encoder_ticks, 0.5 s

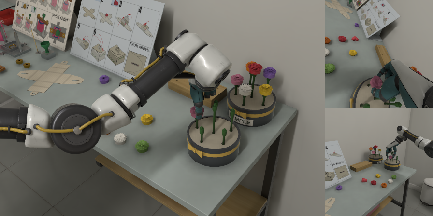R joints 52 52 52 63 -87 -51, 516 -604 126, 0 0 -100, 91 42 0, 22, tips 15 20 124, 15 70 125, 6 45 63, -10 43 56, -22 42 51. Torso joints 302. Base. Camera -220 -827 725, 72 32 -61, 37 -93 -5
2640,2636,2641,2768,1060,1466,22,15,20,124,15,70,125,6,45,63,-10,43,56,-22,42,51,302,0,0,2048

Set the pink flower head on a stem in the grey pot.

2653,2645,2662,2769,1035,1486,29,15,16,124,15,74,125,6,44,63,-10,43,56,-22,42,51,302,0,0,2048
